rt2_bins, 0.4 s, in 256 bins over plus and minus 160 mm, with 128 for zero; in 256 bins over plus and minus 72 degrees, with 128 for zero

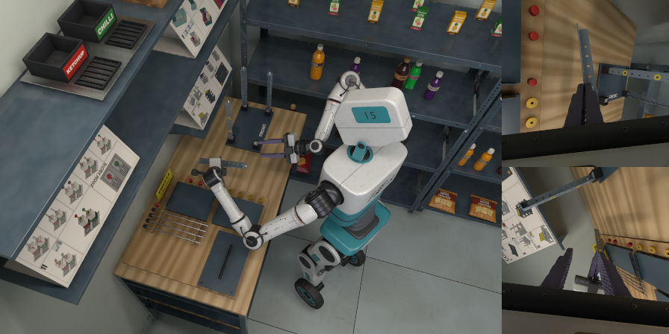R 444 169 249, 78 51 -36, -56 31 -77, 50. L 557 328 148, 48 -52 -71, 55 -45 70, 3. Base. Camera -321 922 1727, 41 -37 -83, -67 -74 -1

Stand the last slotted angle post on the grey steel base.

0 128 128 127 128 127 128 156 148 65 137 112 129 129 255 128 128 128
